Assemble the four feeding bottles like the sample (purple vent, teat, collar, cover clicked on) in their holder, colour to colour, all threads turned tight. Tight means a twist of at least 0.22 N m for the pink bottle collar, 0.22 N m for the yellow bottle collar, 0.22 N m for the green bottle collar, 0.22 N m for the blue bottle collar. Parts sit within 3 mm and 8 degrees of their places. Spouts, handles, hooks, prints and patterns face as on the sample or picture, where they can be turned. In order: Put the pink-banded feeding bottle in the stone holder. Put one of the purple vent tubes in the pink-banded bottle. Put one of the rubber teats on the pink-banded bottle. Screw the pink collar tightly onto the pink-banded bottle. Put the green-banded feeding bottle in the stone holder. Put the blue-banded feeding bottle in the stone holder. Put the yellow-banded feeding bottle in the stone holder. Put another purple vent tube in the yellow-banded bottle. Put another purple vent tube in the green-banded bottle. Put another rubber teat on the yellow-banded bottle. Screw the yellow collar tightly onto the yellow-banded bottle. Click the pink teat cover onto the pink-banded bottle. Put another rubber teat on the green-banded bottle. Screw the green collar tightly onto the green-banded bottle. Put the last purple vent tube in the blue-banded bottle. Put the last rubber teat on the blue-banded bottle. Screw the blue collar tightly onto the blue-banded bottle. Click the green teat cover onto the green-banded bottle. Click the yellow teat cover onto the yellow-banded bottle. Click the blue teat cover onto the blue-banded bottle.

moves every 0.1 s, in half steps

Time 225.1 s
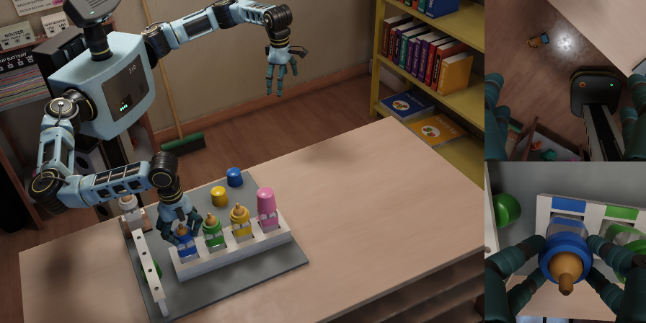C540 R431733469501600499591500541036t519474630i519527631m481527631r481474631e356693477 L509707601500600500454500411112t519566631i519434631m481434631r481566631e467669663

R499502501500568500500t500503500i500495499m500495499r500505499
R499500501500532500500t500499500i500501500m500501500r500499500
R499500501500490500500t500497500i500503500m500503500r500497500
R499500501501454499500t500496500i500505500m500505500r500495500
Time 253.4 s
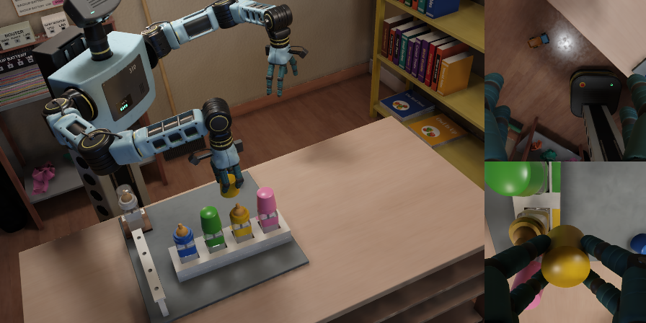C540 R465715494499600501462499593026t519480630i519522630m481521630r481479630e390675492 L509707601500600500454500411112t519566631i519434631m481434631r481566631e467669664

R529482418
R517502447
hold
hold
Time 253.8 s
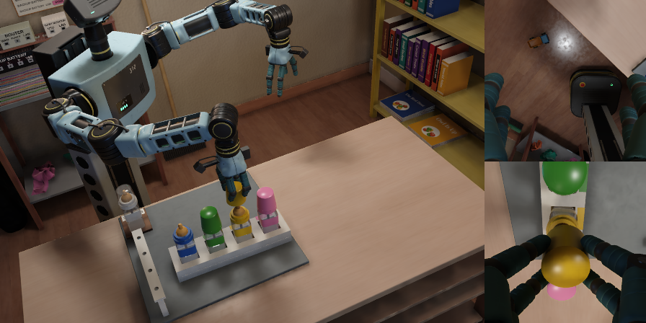C540 R469713483499600501462499593026t519480630i519522630m481521630r481479630e395673496 L509707601500600500454500411112t519566631i519434631m481434631r481566631e467669664

Rt499515495i500475490m500476490r500524490
Rt499513496i500477491m500477491r500522491
hold
R497504500m500477491
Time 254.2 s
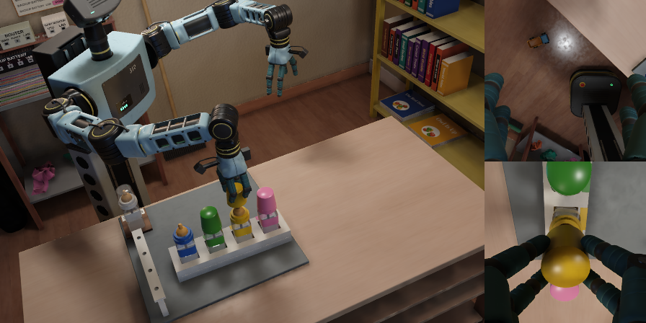C540 R469713483500600500462500593027t519479630i519522630m481522630r481479630e395673497 L509707601500600500454500411112t519566631i519434631m481434631r481566631e467669664

R497528503
R497554503
R497568503
R496568501
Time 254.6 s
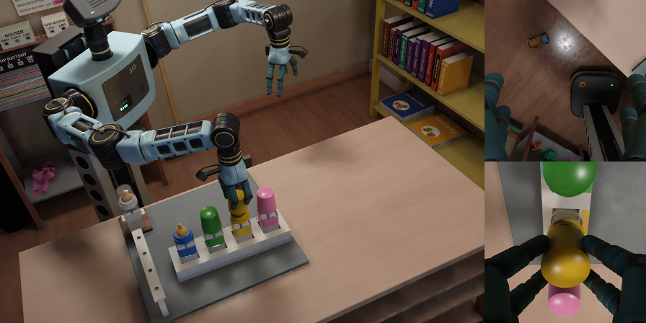C540 R469721483499600500462500593027t519479630i519522630m481522630r481478630e394676495 L509707601500600500454500411112t519566631i519434631m481434631r481566631e467669664

R496556501
R496542501
hold
hold
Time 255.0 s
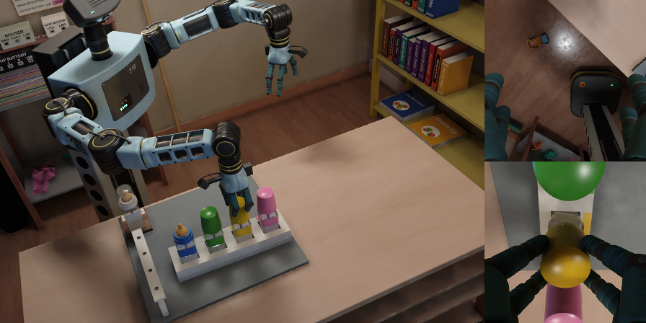C540 R469726483500600500462500593028t519479631i519522630m481522630r481478630e393679494 L508707602500600500454500411112t519566631i519434631m481434631r481566631e467669664

Rt499517494i500473489m500474489r500526489
Rt499519492i500470486m500471486r500530486
Rt499521491i500467484m500468484r500533484
hold
Rt500516494i500474489m500475489r500525489
R497504500t500505499i500491498m500491498r500509498
R497500500t500499500i500501500m500501500r500499500
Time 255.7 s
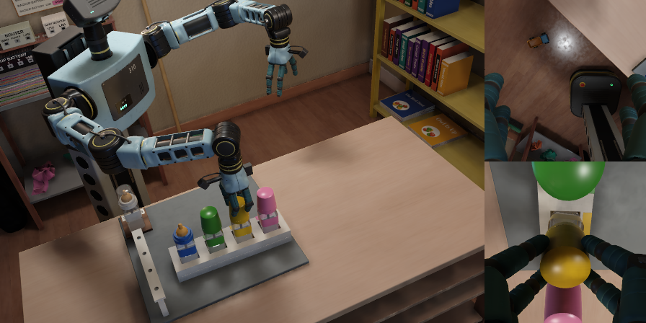C540 R469726483500600500462500593029t519478630i519523631m481522630r481477630e393679494 L509707602500600500454500411112t519566631i519434631m481434631r481566631e467669663

R499496499t500497500i500503500m500503500r500497500
R497492500t500495500i500505500m500505500r500495500
Rt499492500i500507500m500507500r500493500
Ri500508500m500508500r500493500
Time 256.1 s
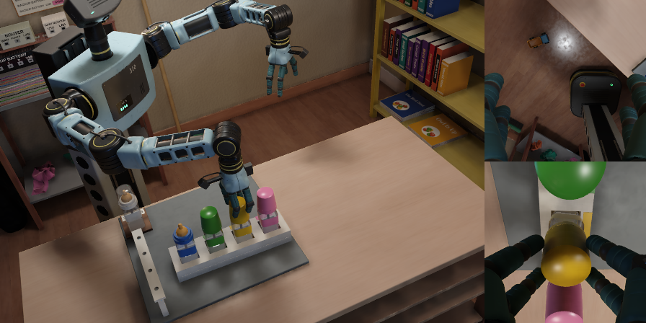C540 R469725483500600500462500593040t519472630i519528631m481528631r481472631e393679494 L509707601500600500454500411112t519566631i519434631m481434631r481566631e467669663

Ri500504500m500505500r500496500
Rt500499501m500502501
hold
hold
R497468500
